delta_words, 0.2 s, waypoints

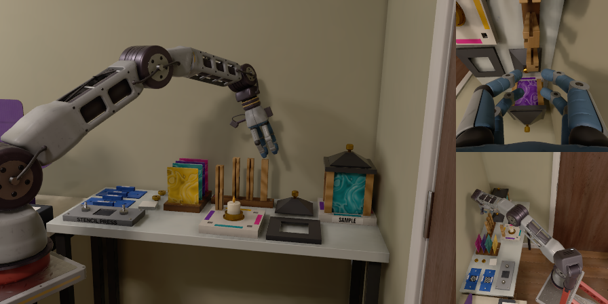R 140 279 1367, 38 92 -7, 19 0 98, 30, tips 18 -23 146, 18 23 147, -18 22 147, -18 -22 147. Base. Camera 470, 0 20 98, 100 -1 0

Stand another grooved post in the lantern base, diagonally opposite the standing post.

R right 1 down 1 ccw 1 open 1t500500500i500500500m500500500r500500500 B500500500
